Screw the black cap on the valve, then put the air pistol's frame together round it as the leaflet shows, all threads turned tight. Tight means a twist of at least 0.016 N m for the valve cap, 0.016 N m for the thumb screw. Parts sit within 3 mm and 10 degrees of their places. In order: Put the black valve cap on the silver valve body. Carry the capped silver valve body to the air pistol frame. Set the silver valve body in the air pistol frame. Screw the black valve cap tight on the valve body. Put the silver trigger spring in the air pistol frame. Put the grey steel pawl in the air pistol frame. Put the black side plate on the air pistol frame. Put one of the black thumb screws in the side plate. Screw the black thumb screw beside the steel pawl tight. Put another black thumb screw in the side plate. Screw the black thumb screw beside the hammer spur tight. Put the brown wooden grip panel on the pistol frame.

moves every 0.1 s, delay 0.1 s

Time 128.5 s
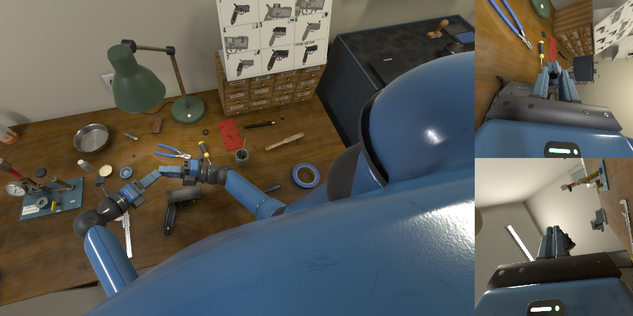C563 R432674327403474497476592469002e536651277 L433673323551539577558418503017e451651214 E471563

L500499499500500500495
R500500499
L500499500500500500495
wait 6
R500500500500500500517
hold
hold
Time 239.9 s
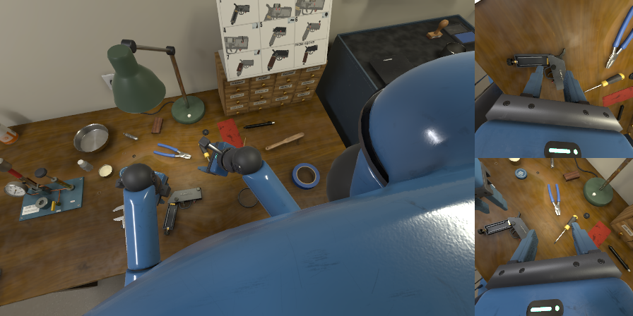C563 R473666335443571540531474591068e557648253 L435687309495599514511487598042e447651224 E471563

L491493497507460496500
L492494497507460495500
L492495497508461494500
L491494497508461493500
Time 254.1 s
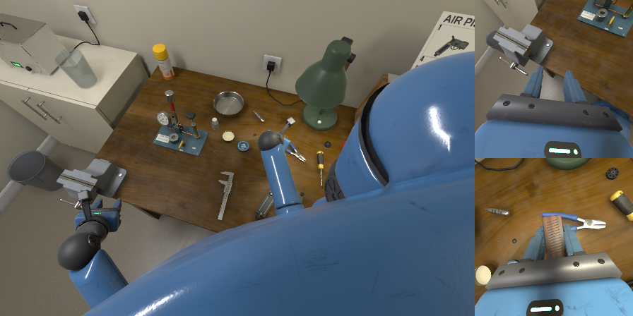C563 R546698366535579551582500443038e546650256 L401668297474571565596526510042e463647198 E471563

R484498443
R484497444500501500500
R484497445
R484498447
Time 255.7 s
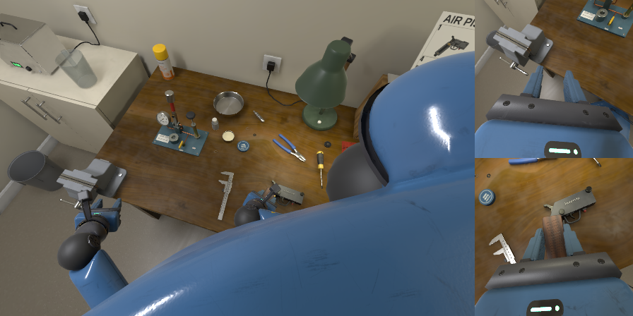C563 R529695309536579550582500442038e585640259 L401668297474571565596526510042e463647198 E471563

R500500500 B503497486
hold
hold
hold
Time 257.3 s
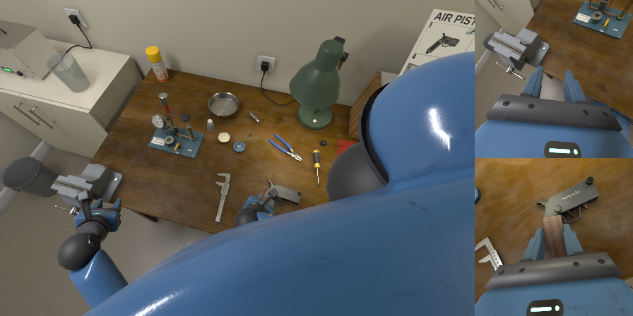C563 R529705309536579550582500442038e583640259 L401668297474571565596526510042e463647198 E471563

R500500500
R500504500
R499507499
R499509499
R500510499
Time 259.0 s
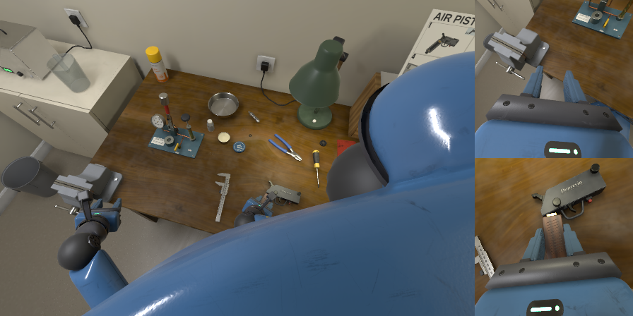C563 R529712309536578551582500442038e581642261 L401668297474571565596526510042e463647198 E471563

hold
hold
R500503500
R500501501499500501511
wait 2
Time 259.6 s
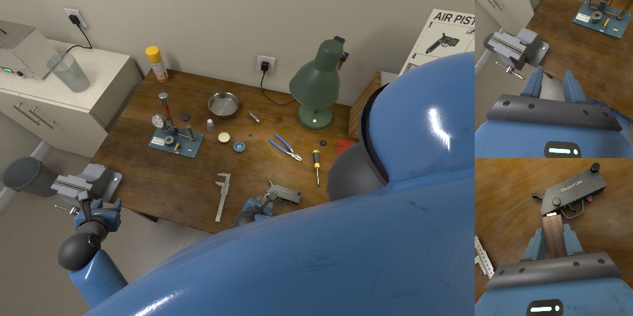C563 R529712309536578551582500442038e581641260 L401668297474571565596526510042e463647198 E471563

hold
hold
R501498499
R501496499
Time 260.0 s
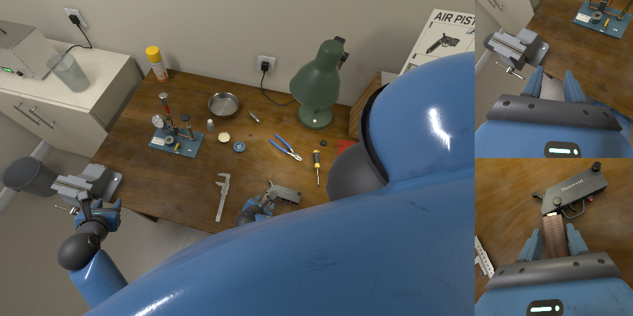C563 R529712309535579550582500442049e582641260 L401668297474571565596526510042e463647198 E471563

R500493500
R499490500500500500518
R500487500
R500486500
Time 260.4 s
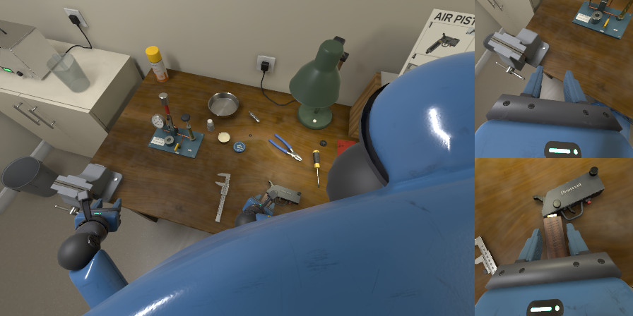C563 R529710309535579550582500442049e582641260 L401668297474571565596526510042e463647198 E471563

R500487500
R500490500
R500494500
hold
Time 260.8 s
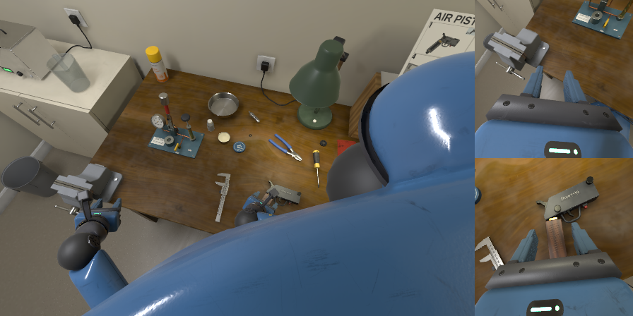C563 R529704309535579550582500442067e584640259 L401668297474571565596526510042e463647198 E471563

hold
hold
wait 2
R501491498500500500527 L500500500500500500540
R502480496 L500500500500500500540
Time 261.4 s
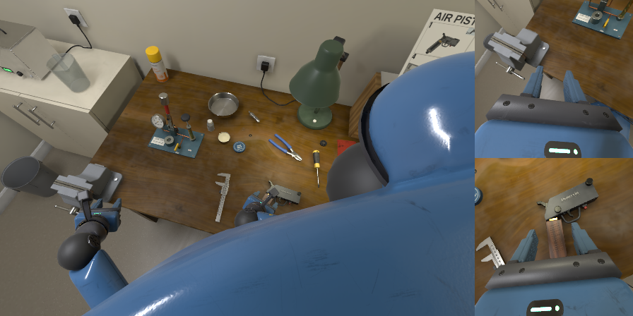C563 R529703308535579550582500442067e584640260 L401668297474571565596526510042e463647198 E471563

R503471495 L500500500500500500540
R503465494 L500500500500500500540
R503466493 L500499500500500500540
R503471494 L500499500500500500526
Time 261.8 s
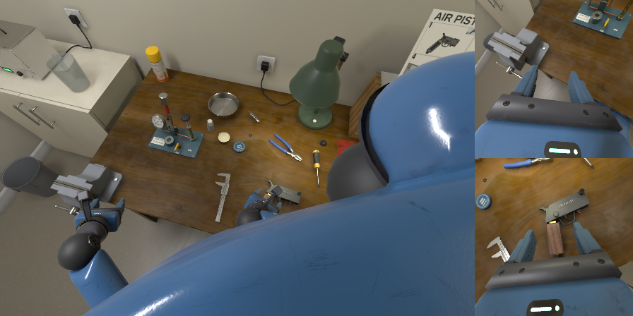C563 R530690306535579550582500442089e588638262 L401668297474571565596526510075e463647198 E471563

R502478496 L500500500
R501486497
R501493499
hold
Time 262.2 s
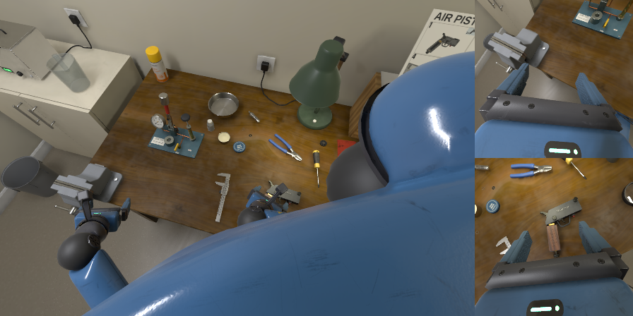C563 R531682304535579550582500442094e589637264 L401668297474571565596526510094e463647198 E471563

hold
hold
hold
hold
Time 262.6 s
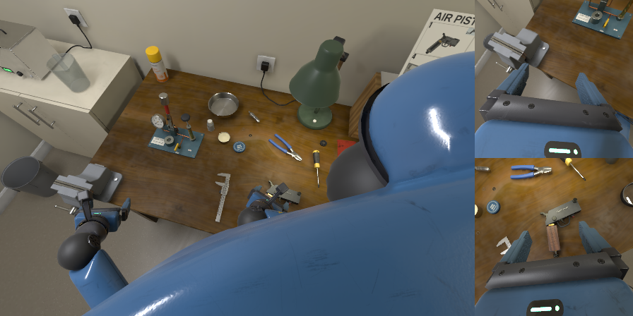C563 R531681304535579550582500442094e589637263 L401668297474571565596526510094e463647198 E471563

hold
hold
hold
hold
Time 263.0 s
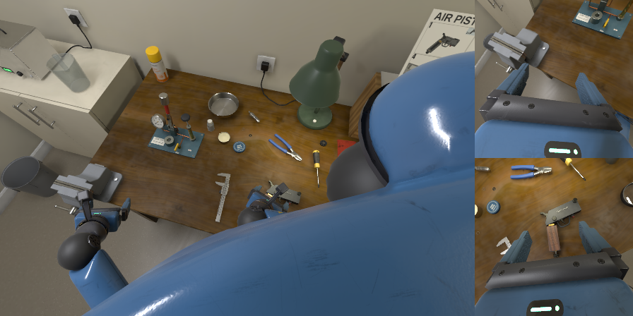C563 R531681304535579550582500442094e589637264 L401668297474571565596526510094e463647198 E471563

done
